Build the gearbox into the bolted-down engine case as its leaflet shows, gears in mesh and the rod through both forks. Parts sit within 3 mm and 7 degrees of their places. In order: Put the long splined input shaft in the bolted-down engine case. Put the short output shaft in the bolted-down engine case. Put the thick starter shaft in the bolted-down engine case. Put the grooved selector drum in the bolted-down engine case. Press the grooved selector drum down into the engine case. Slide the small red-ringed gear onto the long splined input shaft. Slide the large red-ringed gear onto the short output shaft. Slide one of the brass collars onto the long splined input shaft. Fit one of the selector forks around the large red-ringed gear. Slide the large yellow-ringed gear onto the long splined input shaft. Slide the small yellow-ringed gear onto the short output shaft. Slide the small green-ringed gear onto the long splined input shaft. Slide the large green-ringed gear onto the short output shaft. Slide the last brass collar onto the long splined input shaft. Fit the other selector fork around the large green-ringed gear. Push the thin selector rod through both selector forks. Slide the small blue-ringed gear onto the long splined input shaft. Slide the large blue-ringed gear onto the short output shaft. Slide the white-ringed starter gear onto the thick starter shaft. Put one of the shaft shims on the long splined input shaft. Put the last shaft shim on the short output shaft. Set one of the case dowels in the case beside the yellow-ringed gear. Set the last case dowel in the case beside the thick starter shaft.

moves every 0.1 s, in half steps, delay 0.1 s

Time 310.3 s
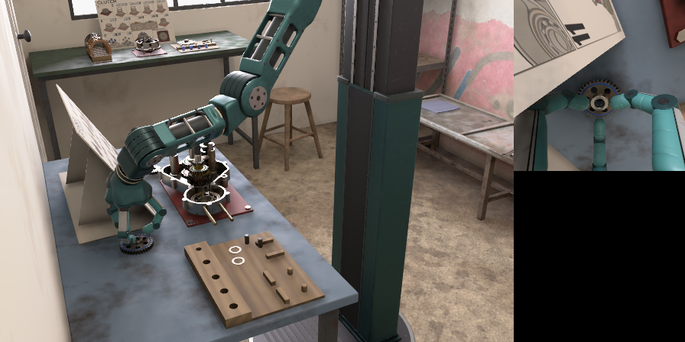C525 R427656498500600500583500444035t500475636i522513636m478513636e489584531

R500512500
hold
Rt500500501i500500501
Rm500500501
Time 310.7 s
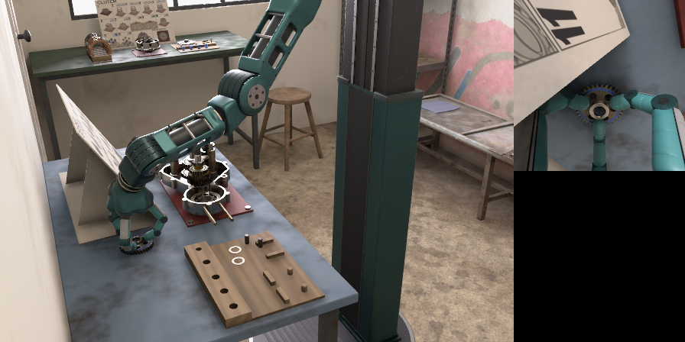C525 R427659498499600500582500443034t500475636i522513636m478513636e488584531

Rt500502501i498499501m502499501
Rt500504500i496498500m504498500
Rt500505500m504498500
Rt500504500i496498500m504498500
Rt500498500i496498500m504498500
Rt500500499i498499499m502499499
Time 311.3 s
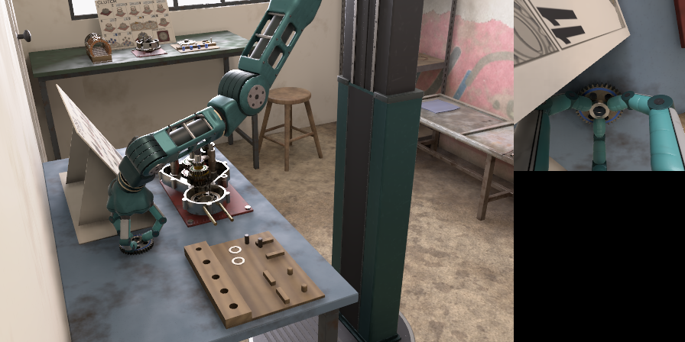C525 R427659498499600500582501443025t500479637i518511636m482510636e488584531

Rt500504497i494496496m506496496
Rt500509495i489494492m511494492
R500500500t500509494i488493491m513493491
R500488500t500508495i488493492m512493492
R501476496
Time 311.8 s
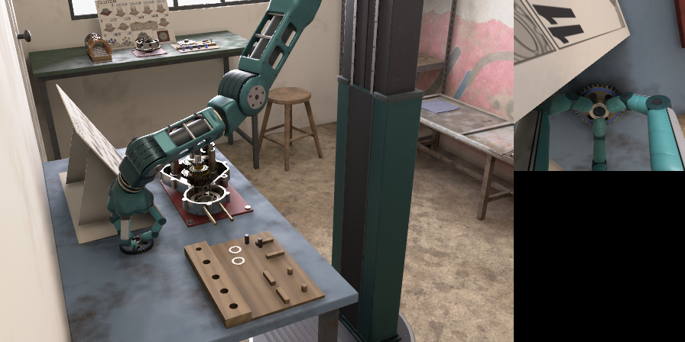C525 R427659498500600500582500443022t500480635i517510635m484509635e488584531

R508472478t500507496
R517476462
R519486460
R514494469
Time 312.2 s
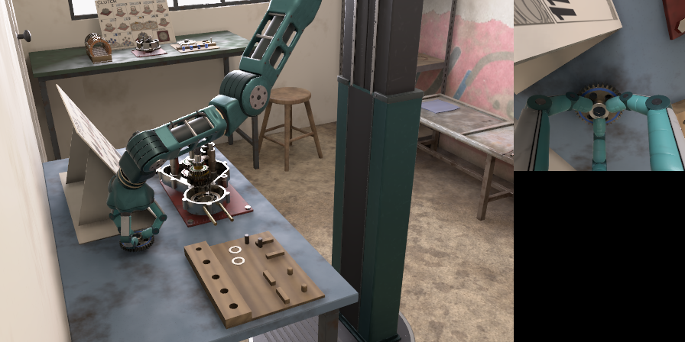C525 R428655494499600500582500443022t500480635i517510635m484509635e490583529

hold
R501496496
hold
R500498500
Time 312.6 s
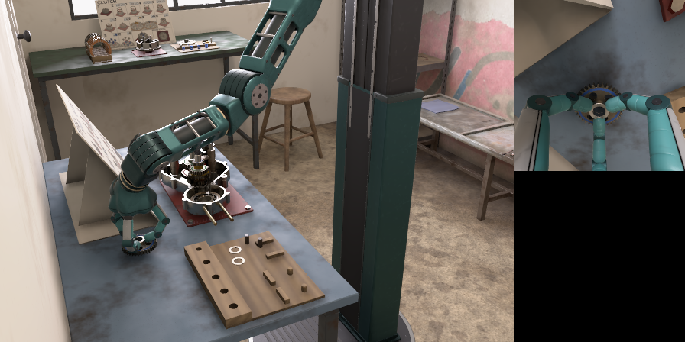C525 R430655490499600500582501443022t500480635i517510635m484509635e490582527

hold
hold
hold
R500488500e500488498
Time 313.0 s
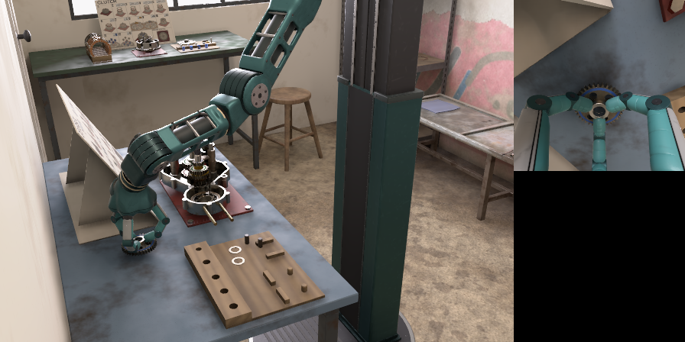C525 R430655490500600500582500443022t500480635i517510635m484509635e490582527

R500472502e500472498
R500454500e500458500
R500448502e500456500
R500448500e500456500
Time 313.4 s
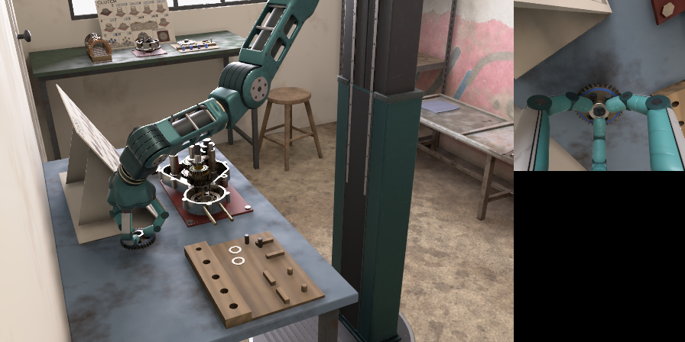C525 R430650490499600500582500443022t500480635i517510635m484509635e490577527

R502456502e500456500
R500470500e498460498
hold
R500496500
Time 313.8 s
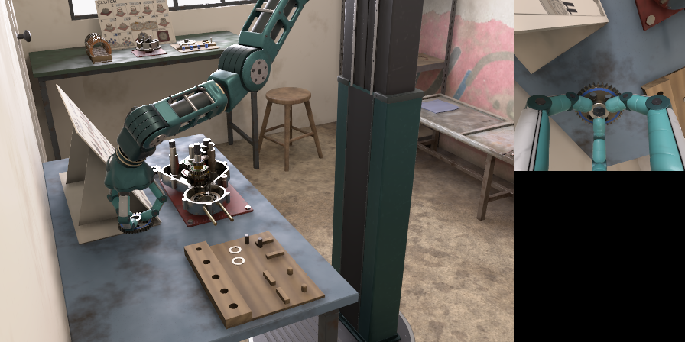C525 R430641490499600500582500443022t500480635i517510635m484509635e490568527

hold
hold
hold
R500482502
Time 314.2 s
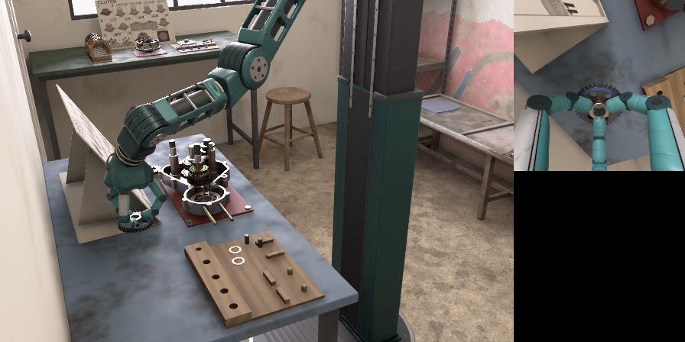C525 R430641490500600500582500443022t500480635i517510635m484509635e490568527

R501464504
R504438511500504500500
R508420523500506500500i488494493m512495493
R513414544500510500500
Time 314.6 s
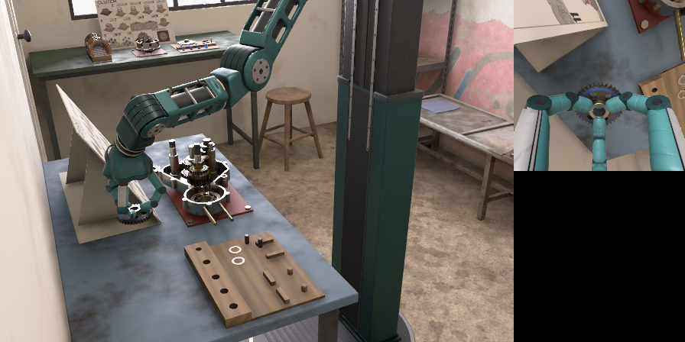C525 R431634491499600500582501443022t500480635i517510635m484509635e491570528

R519424566502516498500
R524446585502520498500i488494492m512495492
R528466596500524498500i488494492m512495492
R532486604500524498500i488494492m512495492
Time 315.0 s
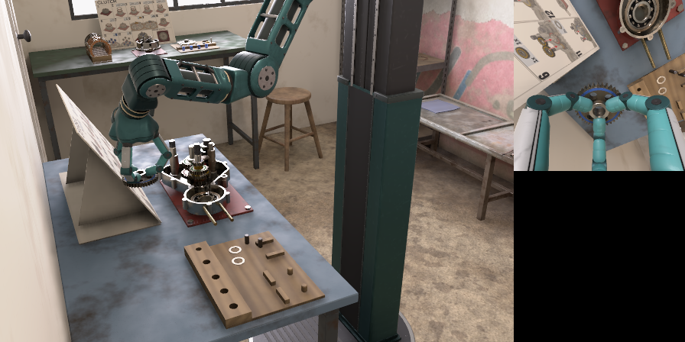C525 R434619503499600500576500435022t500480635i516510635m484509635e495575536

R530494606502524500500i488494492m512495492
R530500606502522500500i488494492m512495492
R530500606502518500500i488494492m512495492
R532500606502516498500i488494492m512495492
